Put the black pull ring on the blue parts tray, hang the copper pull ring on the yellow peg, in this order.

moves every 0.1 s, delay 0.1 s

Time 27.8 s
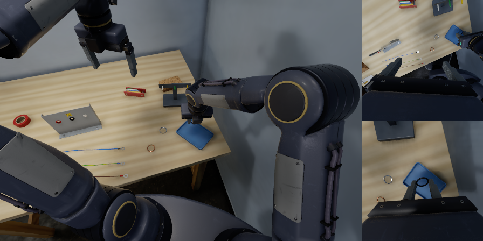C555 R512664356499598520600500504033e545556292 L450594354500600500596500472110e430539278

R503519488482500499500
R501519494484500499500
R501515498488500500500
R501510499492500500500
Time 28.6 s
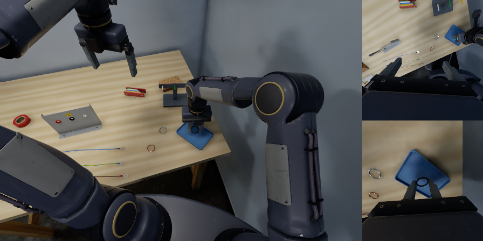C555 R513674352500599489600500505033e547569304 L450594354500600500596500472110e430539278

R501505499
R500511499
R500513499
R501510500501501500516
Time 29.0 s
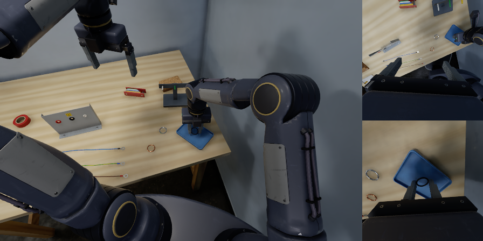C555 R513678352500599489600500505033e546572305 L450594354500600500596500472110e430539278

R501505500
R501501499500500500500
hold
hold
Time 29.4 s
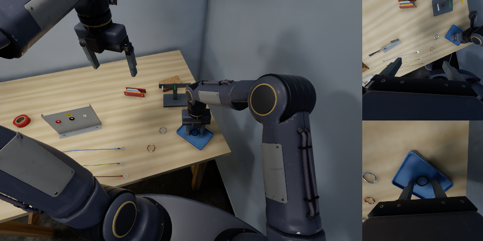C555 R513679352500599489600500504049e546572306 L450594354500600500596500472110e430539278

hold
R500491499
R498483498501500500500
R487481494
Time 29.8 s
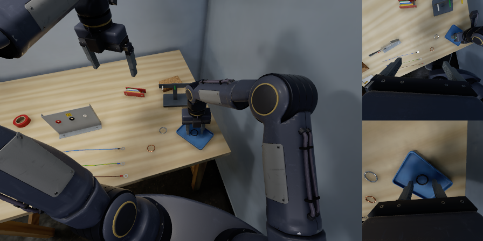C555 R513676352500599490600500504049e546570304 L450594354500600500596500472110e430539278

R473484489502500500500
R462491484503500500500
R456499482503500500500
R452502481503500500500
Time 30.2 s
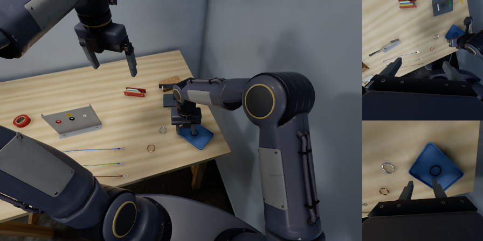C555 R500672347500600493600500504049e541567302 L450594354500600500596500472110e430539278

R452503481503500500500e471504495
R453502481503500501500
R456503482503500501500
R462502484
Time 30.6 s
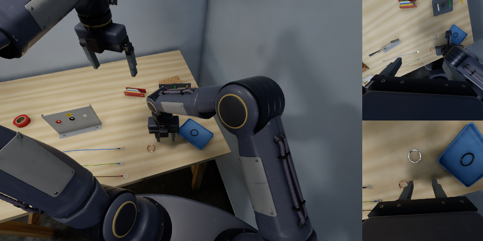C555 R480673340500600497600500504049e528568299 L450594354500600500596500472110e430539278

R470501487502500500500
R478501491
R486500494
R493500497501500501500
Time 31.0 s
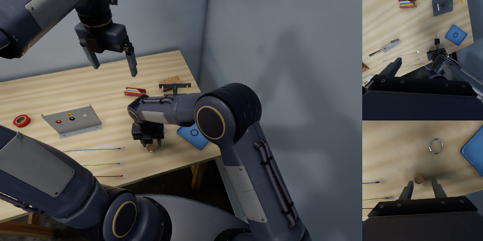C555 R468674335501600499600499504049e518570296 L451594354500600500596500472110e430539278

hold
hold
hold
R501503499
R501508499
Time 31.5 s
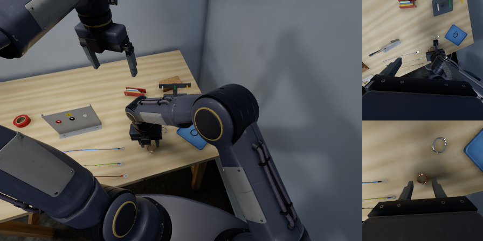C555 R467675335500600500600500504049e517571295 L451594354500600500596500472110e430539278

R501512499
R500512499
R500510499
R501508499
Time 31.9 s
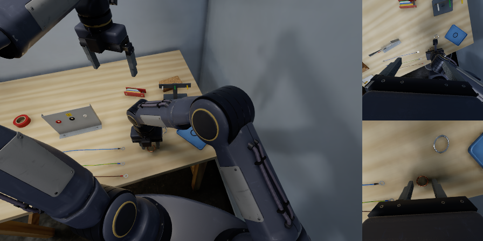C555 R467679335500600500600500504049e516573296 L450594354500600500596500472110e430539278

hold
hold
R501500499500500500460
R500500499500500500460
R500500499500500500460
